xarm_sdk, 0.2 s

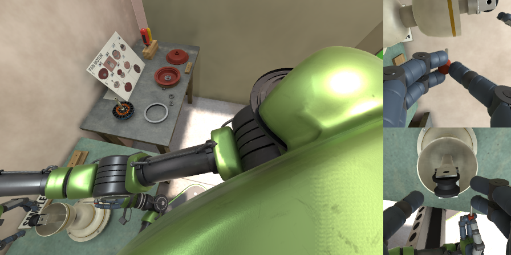R 376 396 370, 0 0 -100, 83 -56 0, 50, tips 0 -34 145, 12 32 147, -12 33 146. L 332 244 246, 57 82 -2, 22 -14 97, 1, tips 0 10 144, 12 -8 147, -12 -9 146. Base. Camera 84 -37 912, 38 -30 -87, -61 -79 0
right.set_servo_cartesian([375.7, 396.0, 369.7, 180.0, 0.2, 56.0])
right.set_gripper_position(335)
right.move_thumb(0.0, -34.1, 145.4)
right.move_index(11.5, 32.4, 147.0)
right.move_middle(-11.5, 33.0, 146.4)
left.set_servo_cartesian([331.8, 244.0, 245.6, 90.9, -15.2, 145.2])
left.set_gripper_position(7)
left.move_thumb(0.0, 10.0, 144.5)
left.move_index(11.5, -7.7, 146.8)
left.move_middle(-11.5, -8.6, 146.2)
base.move(0.0, 0.0, 0.0)

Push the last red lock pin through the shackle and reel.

right.set_servo_cartesian([375.5, 396.0, 369.6, 180.0, 0.2, 56.0])
right.set_gripper_position(336)
right.move_thumb(0.0, -34.3, 145.4)
right.move_index(11.5, 32.7, 147.0)
right.move_middle(-11.5, 33.3, 146.5)
left.set_servo_cartesian([325.4, 243.0, 250.1, 90.3, -14.9, 146.1])
left.set_gripper_position(0)
left.move_thumb(0.0, -0.8, 139.7)
left.move_index(11.5, 0.7, 143.3)
left.move_middle(-11.5, -0.1, 142.5)
base.move(-0.1, -0.1, 0.0)
